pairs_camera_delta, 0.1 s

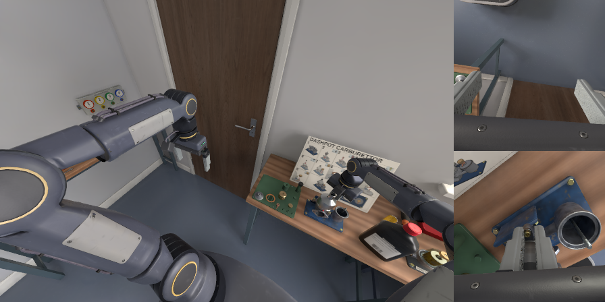R 498 221 712, 0 73 69, 50 60 -63, 12. L -124 40 551, 0 73 68, -90 -30 32, 110. Base. Camera 742, 0 -73 -68

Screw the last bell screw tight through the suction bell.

R: position x=+9 y=-3 z=+3 rotation rx=-0.4 ry=+0.2 rz=+0.0 grip=-1 | L: position x=+0 y=+0 z=+0 rotation rx=+0.1 ry=+0.0 rz=+0.0
